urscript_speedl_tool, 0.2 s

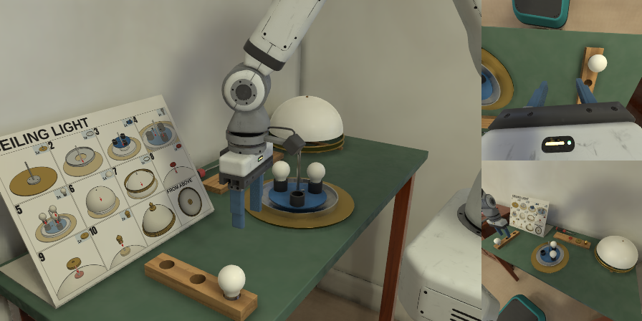R 8 368 684, 0 100 1, -47 1 -88, 56. Base. Camera 497, 0 37 93, 100 1 0

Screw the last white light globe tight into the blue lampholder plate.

speedl(in_tool([0.045, 0.243, 0.029, -0.01, 0.01, -1.28]), a=5)
rq_move(124)
set_base([0.000, 0.000, 0.00])
